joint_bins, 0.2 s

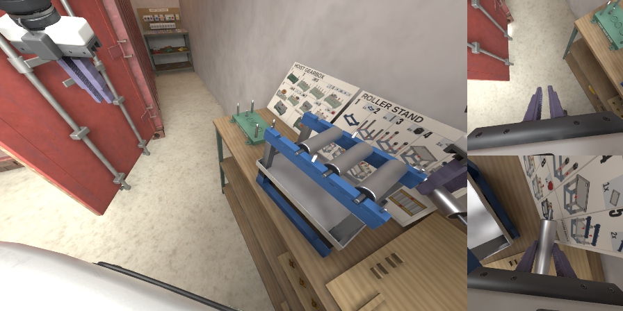R joints 111 59 -113 78 -79 88 6, 510 -433 170, 0 0 -100, 19 -98 0, 39. L joints 127 73 -96 98 -90 108 -141, 445 463 346, 26 15 -95, 30 -95 -7, 16. Torso joints 399. Base. Head 15 45. Camera 148 21 530, 68 19 -71, 27 -96 0

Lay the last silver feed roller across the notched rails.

128 128 128 128 128 128 128 1 128 128 128 128 128 128 128 31 128 128 128 128 128 128
